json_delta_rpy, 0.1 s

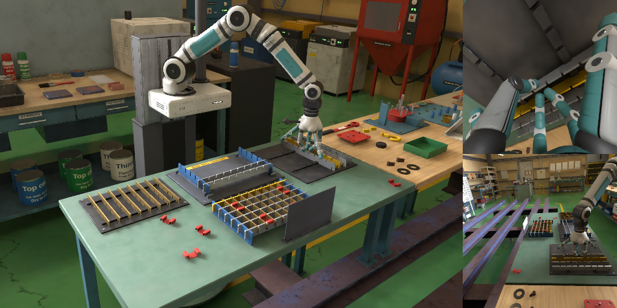R 544 336 41, 0 0 -100, 1 100 0, 15, tips 0 -15 146, 113 -37 129, 9 12 147, -9 13 146, -113 -37 129. Base. Camera 1586 -851 703, -73 55 -41, 59 81 3

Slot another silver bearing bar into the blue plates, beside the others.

{"arm": {"position": {"x": -0.3, "y": -0.4, "z": -4.9}, "grip": 0.04}}
